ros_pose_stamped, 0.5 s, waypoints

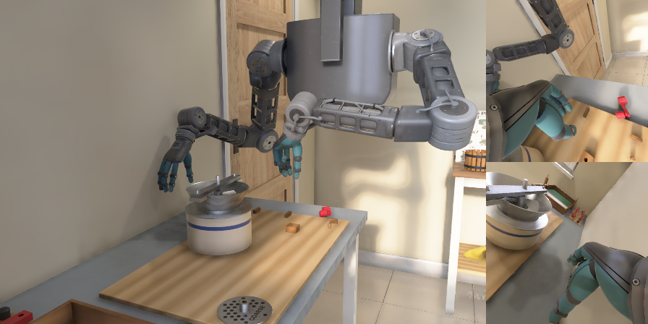R 332 -414 130, 0 0 -100, 100 0 0, 96, tips 15 -12 123, 21 106 124, 4 106 125, -13 107 122. L 240 -77 172, -7 7 -99, 58 81 2, 29, tips 15 -25 124, 24 -69 126, 6 -69 125, -10 -40 66. Base. Camera 1388 353 449, -87 -45 -19, -45 89 -2
right_pose: {position: {x: 0.3319, y: -0.4135, z: 0.1298}, orientation: {x: -0.707, y: -0.707, z: 0.000, w: 0.000}}
right_gripper: {position: 0.0960}
right_thumb: {thumb_x: 0.0149, thumb_y: -0.0120, thumb_z: 0.1231}
right_index: {index_x: 0.0211, index_y: 0.1057, index_z: 0.1242}
right_middle: {middle_x: 0.0039, middle_y: 0.1063, middle_z: 0.1253}
right_ring: {ring_x: -0.0126, ring_y: 0.1067, ring_z: 0.1216}
left_pose: {position: {x: 0.2403, y: -0.0768, z: 0.1722}, orientation: {x: -0.305, y: -0.951, z: -0.024, w: 0.045}}
left_gripper: {position: 0.0291}
left_thumb: {thumb_x: 0.0152, thumb_y: -0.0251, thumb_z: 0.1245}
left_index: {index_x: 0.0236, index_y: -0.0693, index_z: 0.1256}
left_middle: {middle_x: 0.0061, middle_y: -0.0691, middle_z: 0.1254}
left_ring: {ring_x: -0.0101, ring_y: -0.0401, ring_z: 0.0665}
base: {forward: 0.0000, left: 0.0000, turn_left: 0.000}

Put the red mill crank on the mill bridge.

right_pose: {position: {x: 0.3316, y: -0.4136, z: 0.1297}, orientation: {x: -0.707, y: -0.707, z: 0.000, w: 0.000}}
left_pose: {position: {x: 0.1346, y: -0.0159, z: 0.0653}, orientation: {x: -0.460, y: -0.884, z: -0.039, w: 0.077}}
left_gripper: {position: 0.0297}
left_thumb: {thumb_x: 0.0153, thumb_y: -0.0246, thumb_z: 0.1246}
left_index: {index_x: 0.0236, index_y: -0.0695, index_z: 0.1256}
left_middle: {middle_x: 0.0061, middle_y: -0.0684, middle_z: 0.1249}
left_ring: {ring_x: -0.0101, ring_y: -0.0399, ring_z: 0.0659}
